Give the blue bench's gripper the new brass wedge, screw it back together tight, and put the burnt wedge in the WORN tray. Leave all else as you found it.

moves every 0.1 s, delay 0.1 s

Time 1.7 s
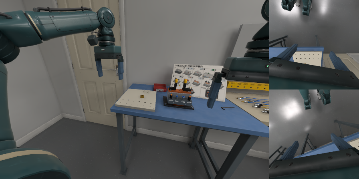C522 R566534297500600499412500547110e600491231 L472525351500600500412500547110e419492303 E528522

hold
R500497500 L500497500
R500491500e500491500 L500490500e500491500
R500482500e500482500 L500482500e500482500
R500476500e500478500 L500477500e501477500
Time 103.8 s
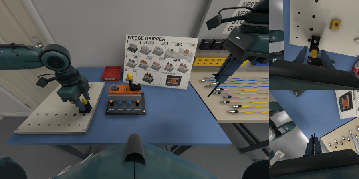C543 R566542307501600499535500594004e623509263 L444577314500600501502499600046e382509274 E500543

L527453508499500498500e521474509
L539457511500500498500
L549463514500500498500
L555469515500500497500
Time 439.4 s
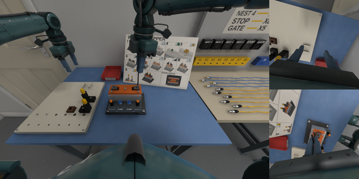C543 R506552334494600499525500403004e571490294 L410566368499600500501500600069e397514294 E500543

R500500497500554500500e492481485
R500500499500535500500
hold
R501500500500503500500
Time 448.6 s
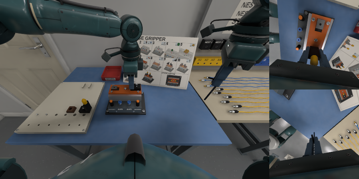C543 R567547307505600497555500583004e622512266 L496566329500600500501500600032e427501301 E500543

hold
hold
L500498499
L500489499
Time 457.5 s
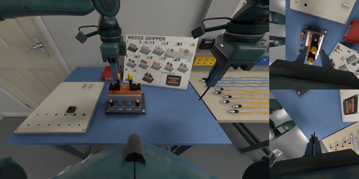C543 R556545305506600499519500598004e617508273 L481549328499600500501500600043e415496295 E500543

R446495498500466500500e466478529 L480483511
R442494500500467500500e459481533 L466490519
R441495503500467500500e455486533 L452494526
R441496506500467501500e452489531 L444498531
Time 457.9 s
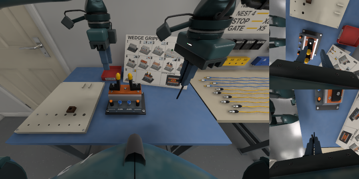C543 R532543305506600502468500595004e600500286 L468543336499600500501500600043e408497292 E500543

R442495508500467501500e450493528 L442501532
R443495510500467501500e449496525 L443503532
R444496512500466500500e448500522 L443504531
R447497515500466500500e450503518 L443505531
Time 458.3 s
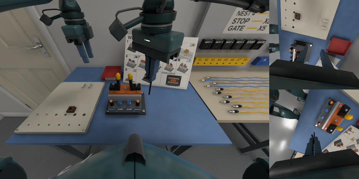C543 R506541310504600504426501567004e578498298 L443544350500600500501500600043e400503290 E500543

R451498516500467500500e454506514 L443505532
R456498517501467501500e458507510 L445504531
R461498518501467501500e463508507 L449504528
R468498518501467501500e468507505 L459503523
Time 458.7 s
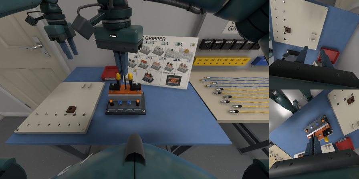C543 R487540316501600505403500522004e558500302 L419546363500600499501501600043e400507293 E500543

R474500519500467500500 L471501517
R481501520500467500500 L484500510
R487502519501467500500
R493502516501466500500
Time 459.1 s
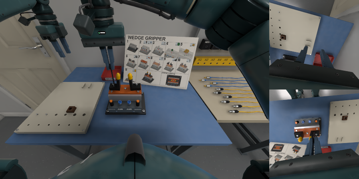C543 R478541324499600505404500473004e549504304 L410546368500600500501500600043e403509295 E500543

R499504512501466500500
R501504507500474500500
R501502503500488500500 L500500501
hold
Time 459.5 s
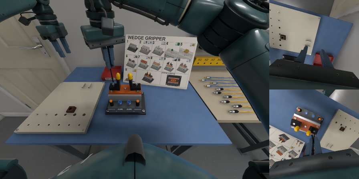C543 R477542328497600504420500440004e548508305 L410546368499600500501500600043e403509295 E500543

hold
R500500500500500500500
hold
R500501499500506500500
R499503498500517500500
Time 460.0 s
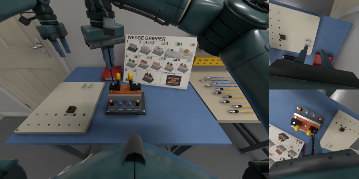C543 R477542328497600505418500443004e548507305 L410546368499600500501500600043e403509295 E500543

R498504498500525500500
R498504499500527500500
R499504500500522501500
R499504500500513501500
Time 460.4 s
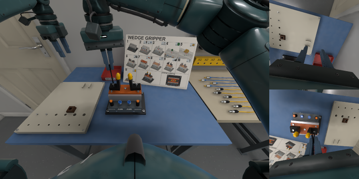C543 R476544327499600506403500476004e548507305 L410546368499600500501500600043e403509295 E500543

R500505500500507500500
R500507500500505500500
R499506500500517500500
R498503500499538500500
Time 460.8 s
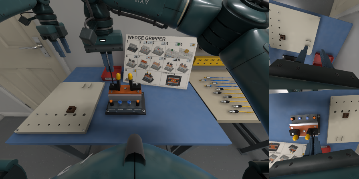C543 R476546327499600506400500492004e547507305 L410546368499600500501500600043e403509295 E500543

R497501500499553500500
R497501500499559500500e491489493
R498501501500560500500
R498501502500559500500
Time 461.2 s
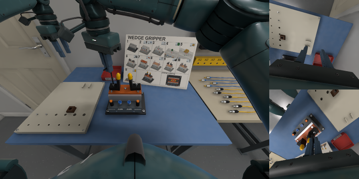C543 R475546328504600504428500569004e544503303 L410546368499600500501500600043e403509295 E500543

R499501502500559500500
R499501503500559500500
R500501503500559500500
R501501503500559500500
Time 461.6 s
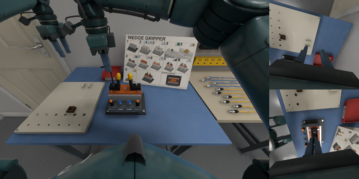C543 R475546329506600499508500600004e540501301 L410546368499600500501500600043e403509296 E500543

R501501503500559500500
R502501503500559500500e500492495
R502501502500559500500
R503501502500560500500
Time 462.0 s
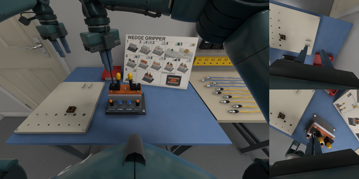C543 R475546330503600495582500557004e541498299 L410546368499600500501500600043e403509296 E500543

R503501501500560500500
R503501500500559500500
R503501500500559500500
R503501499499559500500e504485491
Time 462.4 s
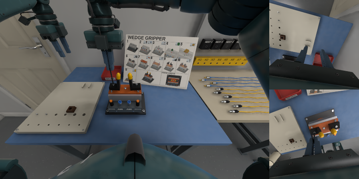C543 R476546330498600495596501471004e544494297 L410546368499600500501500600043e403509296 E500543

R503501499499559500500
R502500498499559499500
R502500497499559499500
R501500497500559500500
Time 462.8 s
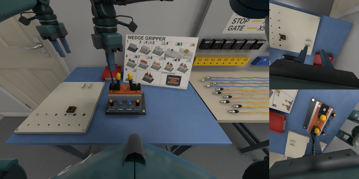C543 R477546329494600498538500407004e545487292 L410546368499600500501500600043e403509295 E500543

R501500497500559500500
R500501497499558499500e488483479
R500497498e487487482
R500491500500488499500e497498497
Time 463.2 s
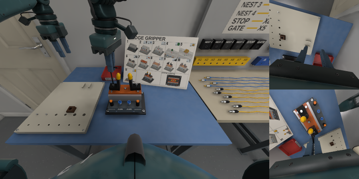C543 R478546328495600501466500406004e541480284 L410546368499600500501500600043e403509295 E500543

R500488503500456500500
R500494504500446500500
R500499503500445500500
R499500502500444500500
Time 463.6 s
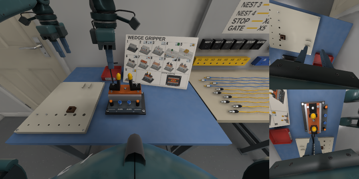C543 R478543329495600497537499407004e543485290 L410546368499600500501500600043e403509295 E500543

R498500502500444500500
R498500502501445500500
R497500501501445500500
R497500501500445500500
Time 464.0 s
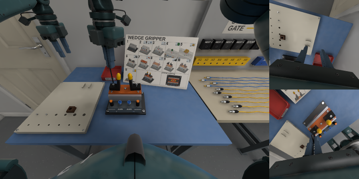C543 R477543330498600495594500466004e543492295 L410546368499600500501500600043e403509295 E500543

R497500500500445500500e493509505
R497501499500445500500
R498500499500445500500
R498500499500444500500
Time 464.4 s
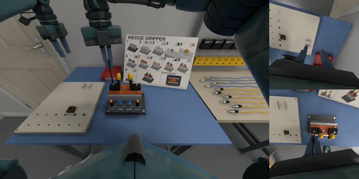C543 R476543330503600495589500546004e540496298 L410546368499600500501500600043e403509295 E500543

R498500498500444500500
R498500497501445500500
R499500497500445500500
R500500498500445500500
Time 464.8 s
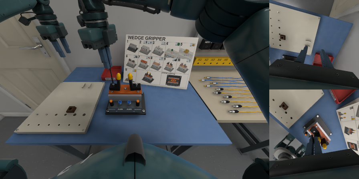C543 R475543329505600499525500597004e540499300 L410546368499600500501500600043e403509295 E500543

R500501498500445500500e504502502
R500500497500445500500
R501499497500444500500
R502500498500444500500
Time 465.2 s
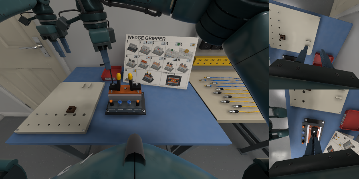C543 R475543328504600503445500584004e542501301 L410546368499600500501500600043e403509296 E500543

R502500498500445500500
R502500499500445499500
R503500499500445499500
R503501500500445500500
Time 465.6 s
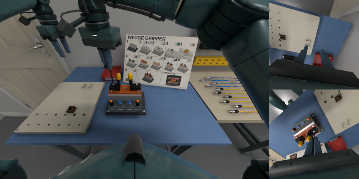C543 R476543327501600505401500516004e546504304 L410546368499600500501500600043e403509295 E500543

R502500500500457500500
R501500500500479500500
hold
hold
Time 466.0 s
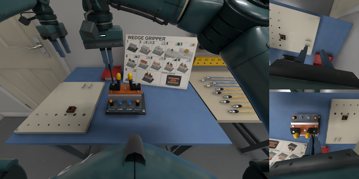C543 R477543327499600505403500477004e547506305 L410546368499600500501500600043e403509295 E500543

R500500500500500500500
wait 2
R500503500500497500500
R500507500501495500500
R500509500501498500500
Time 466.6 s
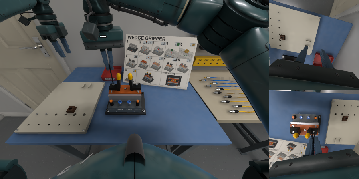C543 R476545327498600506404500473004e548507305 L410546368499600500501500600043e403509295 E500543

R500508500500506500500
R499504500499526500500e498494497
R498501500499545500500
R497501500500553500500
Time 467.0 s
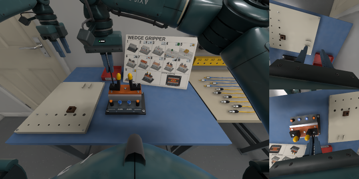C543 R476546327500600506400500509004e547505304 L410546368499600500501500600043e403509295 E500543

R497501500500555500500
R498501501500555500500
R498501502500555500500
R499501502500555501500
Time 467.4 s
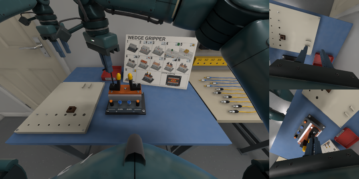C543 R475546328505600504439500579004e543503302 L410546368499600500501500600043e403509295 E500543

R499501502500555501500
R499501503500555500500
R500501503500555500500e495493495
R501501503500555500500
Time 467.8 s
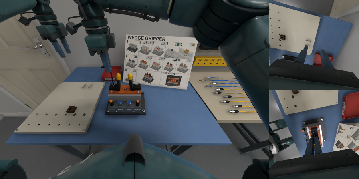C543 R475546329506600499517500599004e540500301 L410546368499600500501500600043e403509295 E500543

R501501503500555500500
R501501502500555500500
R502500502500555500500
R502500501500555500500
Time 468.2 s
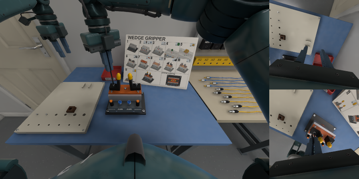C543 R475546330503600495584500554004e541498299 L410546368499600500501500600043e403509295 E500543

R503500501500555500500e505489494
R503500500500555500500
R503500500500555500500
R502500499500555500500
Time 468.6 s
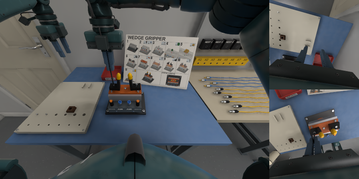C543 R477546330498600495597501475004e543493297 L410546368499600500501500600043e403509295 E500543

R502500499500555500500
R502500499500555500500
R502500498499555500500e500483486
R501500498499555500500
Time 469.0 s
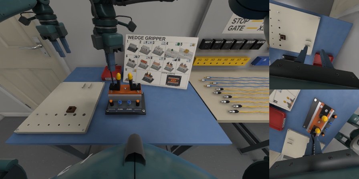C543 R478547329494600497547500412004e545487292 L410546368499600500501500600043e403509295 E500543

R500500497500555499500
R500500497500555499500
R500499498500548500500
R500494500500509500500
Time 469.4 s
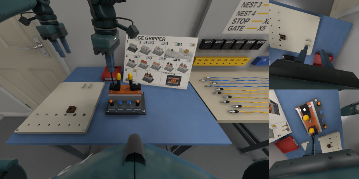C543 R478547328495600502470500405004e542481285 L410546368499600500501500600043e403509295 E500543

R500488501500467500500
R500491503500448500500
R500497503500445500500
R499500502500445500500
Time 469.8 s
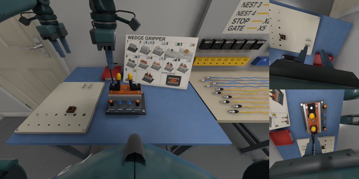C543 R477543329495600498532500405004e544485290 L410546368499600500501500600043e403509295 E500543

R499500502500445500500
R499500502500445499500
R498500502500445499500e493512508
R497501501500445500500
